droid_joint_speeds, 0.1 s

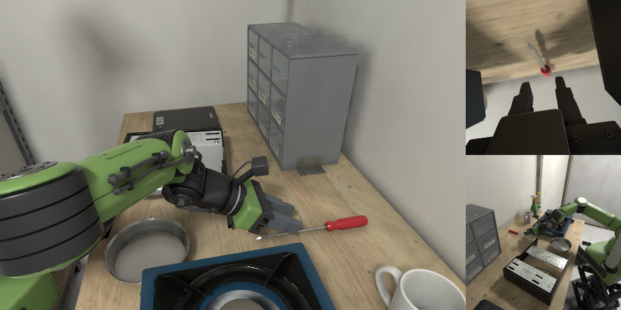R joints -23 75 74 92 52 -40 155, 403 500 913, 61 59 -53, -70 72 0, 34. Torso joints 193. Camera 563 84 1335, -48 69 -54, 83 56 -2

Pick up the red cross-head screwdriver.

[-0.23, 0.24, -0.21, -0.78, -0.51, 0.26, -0.54, 0.63, 0.000]
